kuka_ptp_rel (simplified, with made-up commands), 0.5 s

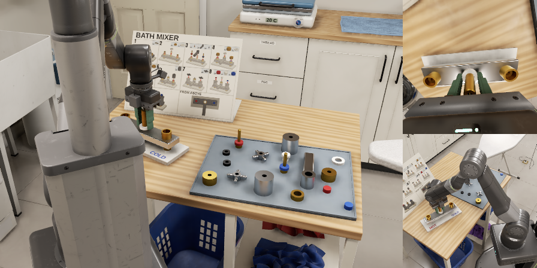R joints 24 44 87 0 49 37, 491 -267 78, 0 0 -100, -88 -48 0, 34. Torso joints 481. Base. Camera -660 67 737, 78 -36 -51, -42 -91 0

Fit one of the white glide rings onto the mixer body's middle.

PTP_REL {A1 0.05, A2 -0.01, A3 0.03, A4 0.00, A5 -0.02, A6 -0.05}
GRIP(46.1)
